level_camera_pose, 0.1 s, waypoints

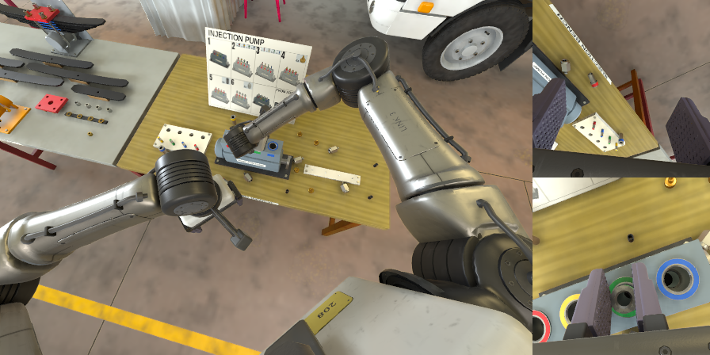R -25 598 405, 28 75 60, 91 0 -42, 23. L -111 427 94, 0 100 0, -82 0 -57, 94. Base. Camera 786, 0 93 38, 100 0 0
R494649351528575560591500458023 L472607274500600500418500443094 B500500500

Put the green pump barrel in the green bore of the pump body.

R494652351528575560590500457000
